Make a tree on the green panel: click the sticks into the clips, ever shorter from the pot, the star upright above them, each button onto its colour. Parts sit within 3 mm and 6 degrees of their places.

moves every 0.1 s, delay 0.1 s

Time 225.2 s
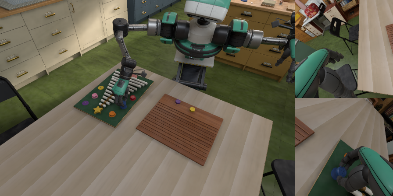C544 R467677425500600501452501412022t515528624i523565625m506565625r490543556l478542551e458614528 L650608411499600500507500600096t515512623i521394624m504394625r487393622l472396602e705610480

R498509500
R499505500
R500506501
R501506500
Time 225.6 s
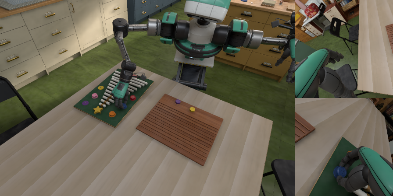C544 R467681425500600501452501412022t515528624i523565625m506565625r490543556l478542551e458614527 L650608411499600500507500600096t515512623i521394624m504394625r487393622l472396602e705610480

R500506500
R500506500
hold
hold
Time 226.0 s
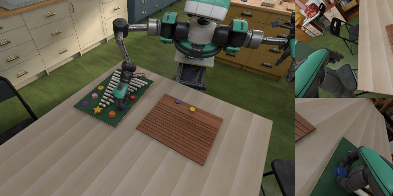C544 R467682425500600500452500412022t515528624i523564625m506564624r490543556l478542551e458614527 L650608411499600500507500600096t515512623i521394624m504394625r487393622l472396602e705610480

R500503501t502513496i499493498m500494498
R500501501t500501500i500500501m500500501
Rt500499500i500501500m500501500
Rt500499500i500502500m500502500
R501500501t500499500
R501497501t500498500i500503500m500503500
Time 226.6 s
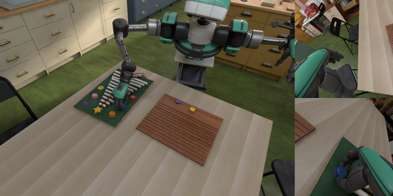C544 R467682425500600501452500412026t514526624i524566625m506566624r490543556l478542551e458614527 L650608411499600500507500600096t515512623i521394624m504394625r487393622l472396602e705610480

R500491500t500494500i500506500m500507500r500499504l500499503
R501486500t501495500i500506500m500508500
R507482500500499500500i500504500m501504501r500498507l501498506
R515480500500498500500l500499503
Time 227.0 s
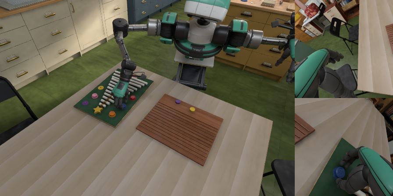C544 R467679425500600501452501412036t514521624i524572625m506573625r490542559l478541553e458614527 L650608411499600500507500600096t515512623i521394624m504394625r487393622l472396602e705610480

R527481499500496500500r500501503
R539483498500495500500m500499500r500500502l500500502
R548487498500495500500r500500502
R552489498500495500500r500499503e504490480
